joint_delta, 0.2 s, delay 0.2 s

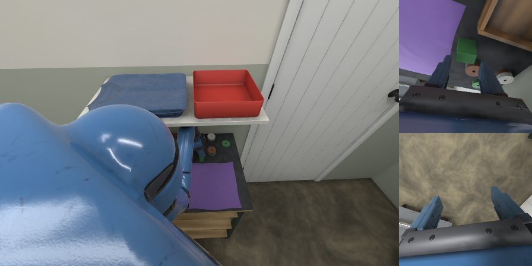R joints 22 19 84 0 -103 -22, 516 -396 -7, 0 0 -100, 0 100 0, 94. L joints 46 14 106 18 -113 -67, 428 483 79, 26 -14 -96, 48 88 0, 54. Torso joints 589. Head 52 46. Camera 81 63 776, 43 55 -72, 78 -62 0

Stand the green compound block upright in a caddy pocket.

L499499494500504495500 E499500
